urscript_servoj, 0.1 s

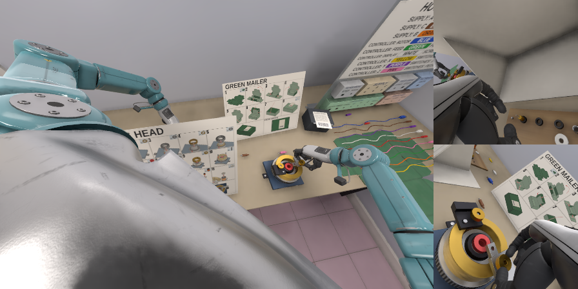R joints 50 18 -55 62 74 -59 -52, 520 -78 101, 1 -1 -100, 26 97 -1, 10, tips 17 30 106, 17 66 108, 6 43 73. L joints 53 82 -91 81 135 -60 -120, 282 460 106, 0 0 -100, 4 100 0, 11, tips 17 -28 107, 18 -66 107, 6 -44 74. Torso joints 432. Base. Head 39 58. Camera 86 43 674, 41 33 -85, 63 -78 0
servoj([0.8640, 0.3140, -0.9537, 1.0735, 1.2894, -1.0303, -0.9065]) # right
rq_move(229) # right
set_thumb([0.017, 0.030, 0.106]) # right
set_index([0.017, 0.066, 0.108]) # right
set_middle([0.006, 0.043, 0.073]) # right
servoj([0.9192, 1.4230, -1.5949, 1.4186, 2.3533, -1.0403, -2.0905]) # left
rq_move(225) # left
set_thumb([0.017, -0.028, 0.107]) # left
set_index([0.018, -0.066, 0.107]) # left
set_middle([0.006, -0.044, 0.074]) # left
set_torso([0.432])
set_base([0.000, 0.000, 0.0000])
set_head([0.6806, 1.0167])

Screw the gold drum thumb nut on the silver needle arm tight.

servoj([0.8676, 0.3112, -0.9527, 1.0635, 1.3009, -1.0388, -0.9318]) # right
rq_move(231) # right
set_thumb([0.017, 0.029, 0.106]) # right
set_index([0.017, 0.065, 0.108]) # right
set_middle([0.006, 0.043, 0.074]) # right
servoj([0.9192, 1.4248, -1.5950, 1.4221, 2.3529, -1.0387, -2.0896]) # left
rq_move(224) # left
set_index([0.018, -0.066, 0.108]) # left
set_base([0.000, 0.000, 0.0004])
